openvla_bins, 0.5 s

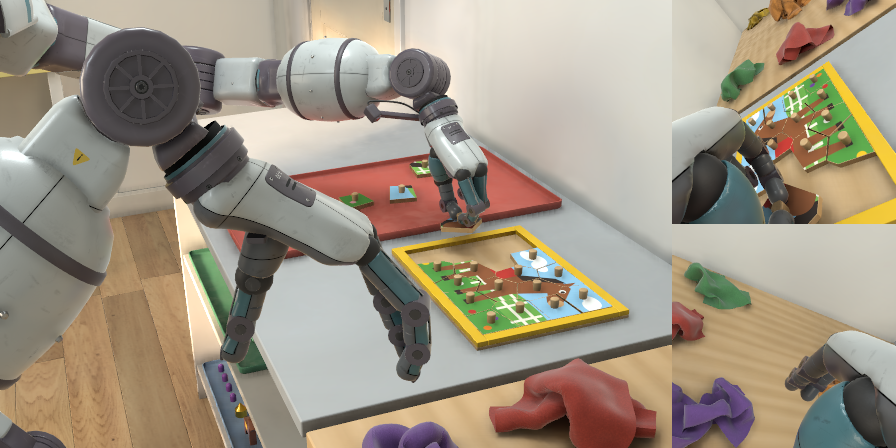R -13 99 741, 4 91 41, 99 1 -13, 119, tips 21 -14 152, 30 130 154, 6 130 155. L 206 -3 1474, 16 92 36, -45 -25 85, 0, tips 25 -43 133, 28 -70 135, 9 -56 78. Base. Camera 654, -4 -91 -41

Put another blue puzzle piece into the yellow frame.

128 128 128 128 128 128 255 128 128 128 128 128 128 128 128 128 149 142 96 137 196 154 0 128 128 128 128 128 128 128 128 128 128 128 128
